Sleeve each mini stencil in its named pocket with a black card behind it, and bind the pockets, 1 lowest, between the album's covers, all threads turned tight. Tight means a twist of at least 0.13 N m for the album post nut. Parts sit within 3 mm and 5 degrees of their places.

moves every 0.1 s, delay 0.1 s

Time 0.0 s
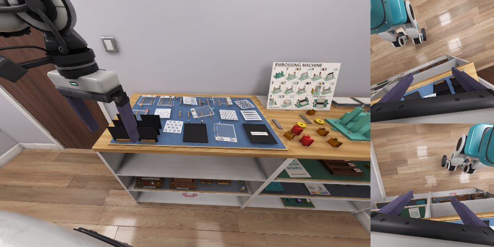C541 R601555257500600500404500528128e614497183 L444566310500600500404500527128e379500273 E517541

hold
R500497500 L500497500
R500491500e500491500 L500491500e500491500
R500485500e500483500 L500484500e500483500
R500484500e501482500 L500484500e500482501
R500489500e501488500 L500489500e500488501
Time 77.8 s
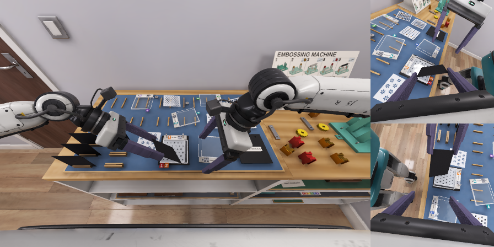C551 R511598297466594500499500600114e608534283 L473596300571570502539463416099e365542254 E500550

L515501497511510488500
L515501497512509488500
L515501497513508489500
L515501496513507489500
L514501497513507489500
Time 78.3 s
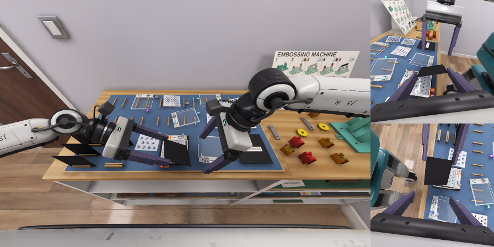C551 R511598297466594500499500600114e608534283 L481597298585553502516478404099e365549253 E500550

L513501497512507489500
L512501497511506490500
L509501498509503492500
L506500498506502495500
L503500499503501498500
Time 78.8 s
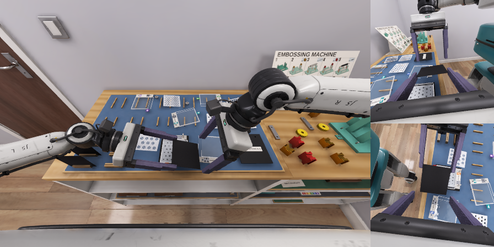C551 R511598297466594500499500600114e608534283 L488597297593536502503497400099e367557251 E500550

L501500500501501499500
hold
L500500500
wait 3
R499502500
R498505501500500499500
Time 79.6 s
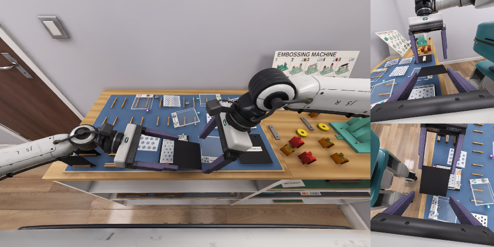C551 R511598297466594500499500600114e608534283 L489597297594534501501500400099e367558251 E500550

R497509501
R495511501500500499500
R495511501500500499500
R497509500500500499500
R498506500
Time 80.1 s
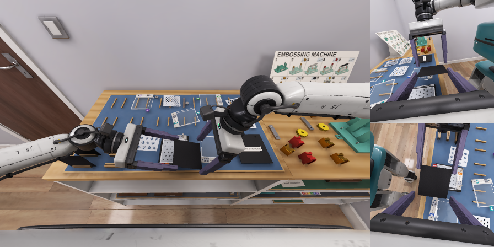C551 R509602297467594499498500600114e605536285 L489597297594534501501500400099e367558251 E500550

R499503500
hold
R500501500
R500500500500500500482
R500500500
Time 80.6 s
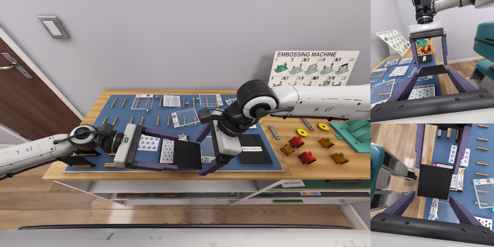C551 R509605297468595500498500600114e605537286 L489597297594534501501500400099e367558251 E500550

hold
hold
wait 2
R500500500500500500496 L500500500501500500513
hold
hold
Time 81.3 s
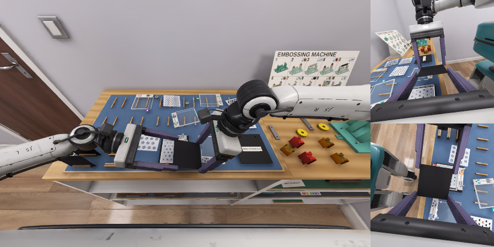C551 R509605297468595500498500600099e605537286 L489597297594534501501500400099e367558251 E500550

hold
hold
hold
R501501502500500498500 L498499500
R504502505500500496500 L493497500
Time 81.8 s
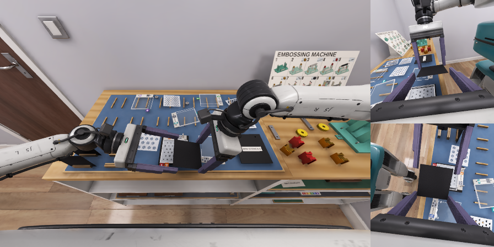C551 R509605297468595499498500600099e605537286 L489597297594534501501501400112e367558251 E500550

R508504510500500493500 L486496501499500501500
R513506515500500488500 L480494502498499502500
R516508519500501485500 L475495508497497504500
R517509520500501484500 L474497513495496507500
R516512519500500485500 L474499518493494510508
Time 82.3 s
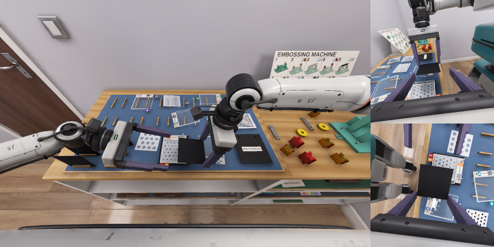C551 R513607302482598499499500600099e598535290 L482595298593536502503499400112e364554246 E500550

R514518516500500487500 L474501521492492512500
R510523512501501491500e485502508 L474502522492491513500e499484504
R506524507501500495500 L475502522492491512500e500488505
R503519503 L480501518493493510500e500494504
R500511501 L486501512495495507500e500496503
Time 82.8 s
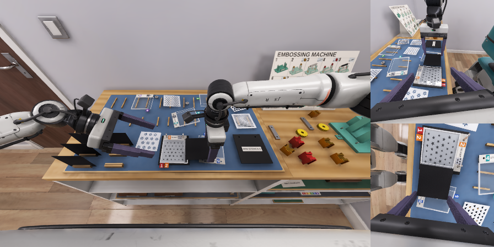C551 R520618311505600500500500600099e589535295 L466595309582557508520486403120e363546247 E500550

R500505500 L492500507498497504500
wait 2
L500500500
hold
R499500500500501499500 L498500502500499501500
R499501500 L494500505498497503500
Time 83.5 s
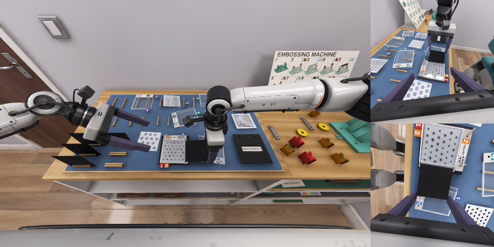C551 R521621311505600500499500600099e588537295 L462595313577563510526483405120e363545248 E500550

R498502500 L488500510497495505500
R496502500 L482501515496493508500
R492502500 L478501518494491510500
R489502500 L475501521494490511500
R486502501 L474501522494489511500
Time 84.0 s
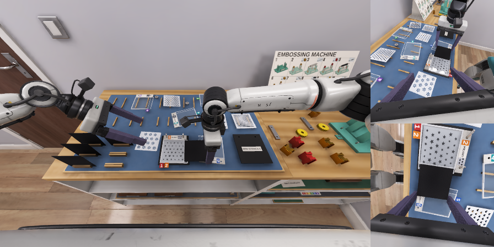C550 R518622311506600500500500600099e586537297 L454596319568572513538480410120e363543250 E500550

R485502501 L474500521495488512500
R484502500 L473500521496488512500
R483501500500499500500 L473500522496488511500
R483501500 L473500522496488511500
R484501500 L474500521497488511500
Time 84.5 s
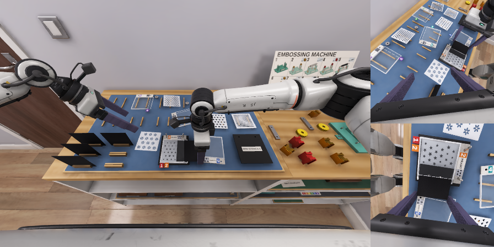C550 R510623312506600500500500600099e578539299 L439596331548586518561482423120e366541256 E500550

R487501500 L474500521497487511500
R490500500 L473499521498487511500e507491514
R494500500 L474499520498487510500
L475499519499487510500
L479499516499490509500
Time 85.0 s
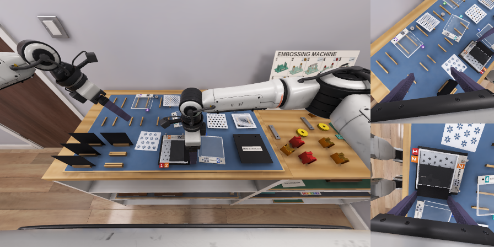C551 R504622312506600500499500600099e572539301 L424595342525594522581492441120e369537263 E500550

L485499512500493506500
L492499507500496503500
L497500502
hold
hold
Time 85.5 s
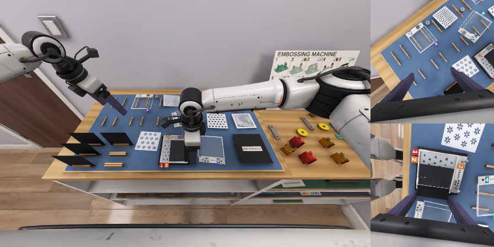C551 R504622312506600500499500600099e572539301 L417595348513597523587500451120e372535267 E500550

hold
hold
R500500500500500500511
hold
hold
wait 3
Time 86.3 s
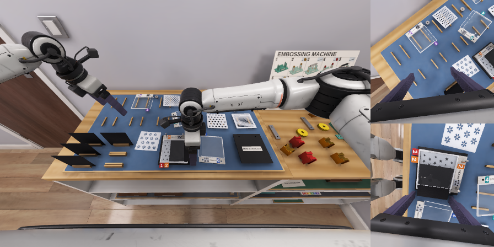C551 R504622312506600500499500600110e572539301 L417595348513597523587500451120e372535267 E500550

hold
R500497500
R500492500
R502484502
R505478504
R513478512
R521482520500501501504
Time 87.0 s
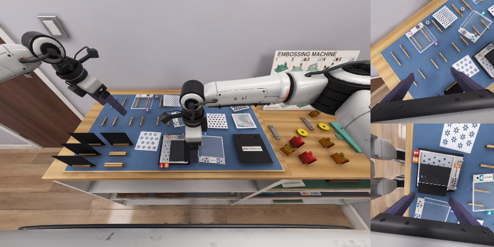C551 R504617312506600500499500600110e574536300 L417595348513597523587500451120e372535267 E500550

R531489529
R537495534500501501500
R539497537500501502500
R539497537
R539497536500502501500
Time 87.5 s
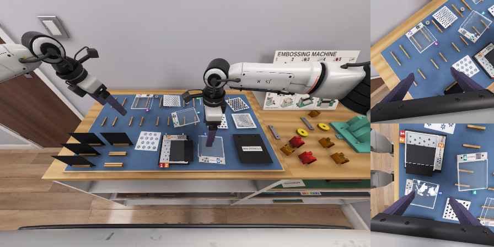C551 R521610329503600499501500600114e586534296 L417595348513596523587500451120e372535267 E500550

R538497536501502501500
R538497536501501501500
R537498534501501501500
R530502528
R521506521
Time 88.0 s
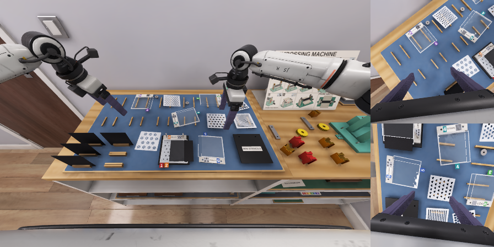C551 R542609348501600499503500600114e592534294 L417595348513596523587500451120e372535267 E500550

R511507511
R504506504500501500500
R501503501
R500501500
hold
